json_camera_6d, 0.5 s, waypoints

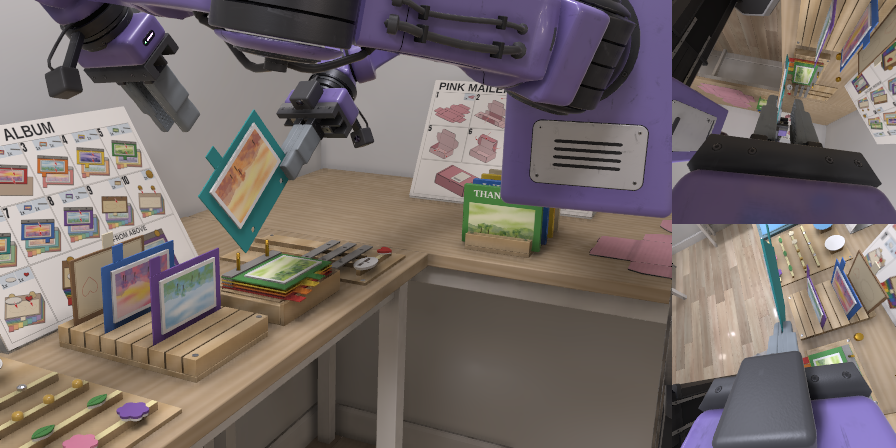R -64 -75 1033, -41 79 -47, -81 -7 58, 1. L -177 -119 869, 42 61 67, -82 -7 57, 22. Base. Camera 400, 1 -96 -26
{"right": {"position": [-0.064, -0.075, 1.033], "rotation": [-0.420, -0.614, -0.668, -0.812, -0.074, 0.579], "gripper": 0.001}, "left": {"position": [-0.177, -0.119, 0.869], "rotation": [-0.399, 0.790, -0.466, -0.816, -0.073, 0.574], "gripper": 0.022}, "base": [0.000, 0.000, 0.000]}

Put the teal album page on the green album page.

{"right": {"position": [-0.064, -0.077, 1.034], "rotation": [-0.418, -0.614, -0.669, -0.814, -0.073, 0.576], "gripper": 0.000}, "left": {"position": [-0.149, -0.079, 0.913], "rotation": [-0.398, 0.786, -0.473, -0.815, -0.067, 0.575], "gripper": 0.022}, "base": [0.000, 0.000, 0.000]}
